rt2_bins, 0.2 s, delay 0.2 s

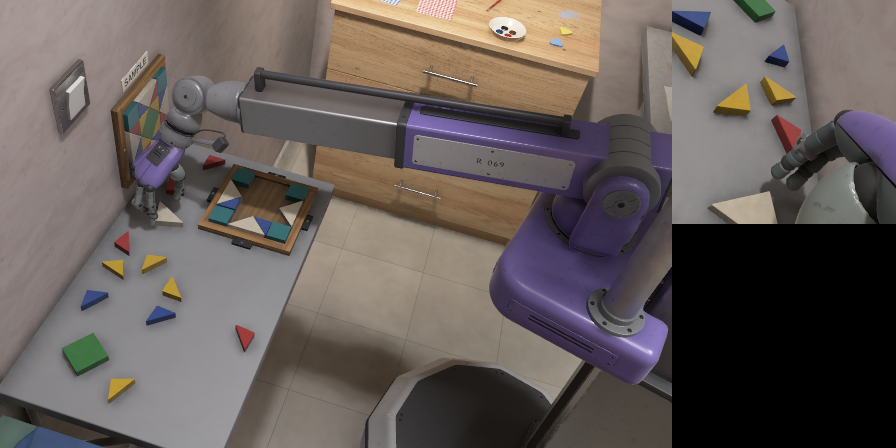R 763 297 50, -2 -8 -100, 21 97 -9, 45, tips 15 17 122, 24 77 123, 7 77 123, -8 32 78, -18 33 70. Base. Camera 68 1003 1071, 29 -62 -73, -84 -53 12

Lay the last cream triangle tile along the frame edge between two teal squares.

0 128 128 118 128 128 128 132 128 128 128 128 128 128 128 128 128 128 128 128 128 128 128 128 128 128
